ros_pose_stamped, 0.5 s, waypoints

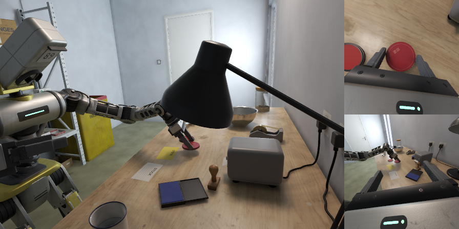R 430 -196 265, 42 91 -7, 90 -40 17, 110. L 603 330 45, 53 12 -84, 22 -98 0, 81. Camera 851 -514 428, -35 90 -26, 94 34 -8
right_pose: {position: {x: 0.4298, y: -0.1964, z: 0.2646}, orientation: {x: -0.581, y: -0.444, z: -0.603, w: 0.318}}
right_gripper: {position: 0.1100}
left_pose: {position: {x: 0.6032, y: 0.3305, z: 0.0453}, orientation: {x: -0.953, y: -0.106, z: -0.281, w: 0.030}}
left_gripper: {position: 0.0810}

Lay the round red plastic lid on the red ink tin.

right_pose: {position: {x: 0.4299, y: -0.1966, z: 0.2645}, orientation: {x: -0.581, y: -0.444, z: -0.604, w: 0.317}}
left_pose: {position: {x: 0.5241, y: 0.4164, z: 0.0438}, orientation: {x: -0.942, y: -0.188, z: -0.272, w: 0.057}}
left_gripper: {position: 0.0760}
